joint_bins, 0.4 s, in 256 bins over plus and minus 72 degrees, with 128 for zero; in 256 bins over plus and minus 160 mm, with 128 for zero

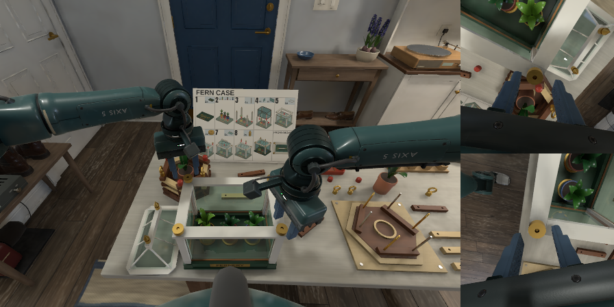R joints 93 39 -104 123 -94 79 151, 353 -119 221, -1 0 -100, 92 38 0, 40. L joints 89 28 -97 87 -89 84 -106, 501 118 229, -2 1 -100, -27 96 2, 44. Torso joints 505. Base. Head 0 42. Camera 113 0 640, 74 0 -67, 0 -100 0

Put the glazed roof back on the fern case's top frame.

133 140 131 130 134 133 117 93 127 139 128 140 125 127 208 102 128 128 128 128 128 128
